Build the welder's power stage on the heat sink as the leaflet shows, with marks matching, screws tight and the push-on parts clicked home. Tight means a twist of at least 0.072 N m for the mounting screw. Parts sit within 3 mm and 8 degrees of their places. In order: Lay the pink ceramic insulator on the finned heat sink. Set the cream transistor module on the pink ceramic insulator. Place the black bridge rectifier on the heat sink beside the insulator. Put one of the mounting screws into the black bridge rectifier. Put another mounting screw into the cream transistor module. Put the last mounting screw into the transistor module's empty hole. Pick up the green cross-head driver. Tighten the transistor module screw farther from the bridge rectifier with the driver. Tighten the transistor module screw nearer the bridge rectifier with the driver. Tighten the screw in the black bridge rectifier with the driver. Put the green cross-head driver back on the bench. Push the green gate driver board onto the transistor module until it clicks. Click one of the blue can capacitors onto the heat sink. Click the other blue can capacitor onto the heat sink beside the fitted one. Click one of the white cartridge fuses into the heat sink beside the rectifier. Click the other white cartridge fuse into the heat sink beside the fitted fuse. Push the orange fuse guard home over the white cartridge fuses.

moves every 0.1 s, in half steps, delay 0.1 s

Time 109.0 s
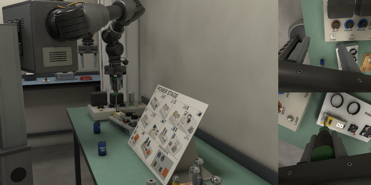C511 R468576642500600500597500474029e492472596 L427549679500600500600500508060e376458705

R499500499500374500500e501500499
R500500497500376500500e503498497
R500500497500376500500e501498499
R501498499500376500500e501498499
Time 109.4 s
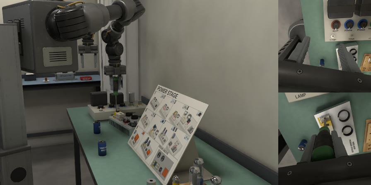C511 R468576642500600500584500554029e492472596 L427549679500600500600500508060e376458705

R501500499500378500500e500500500
R501506499500400500500e503510500
R501510499500436500500
R500510500500508500500
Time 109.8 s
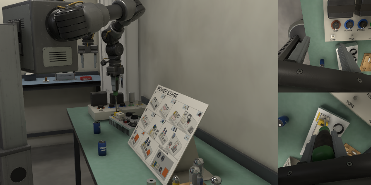C511 R468576642500600500527500596029e492473595 L427549679500600500600500508060e376458705

R500506500500574500500
R499506501500614500500
R500506500501624501500
R500506500501626501500
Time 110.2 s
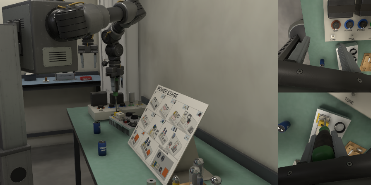C511 R468577642501600500566500575029e494478595 L427549679500600500600500508060e376458705

R500506500501628501500e516532494
R501506501501628501500
R501506501501626501500
R501506501501626501500e506518497
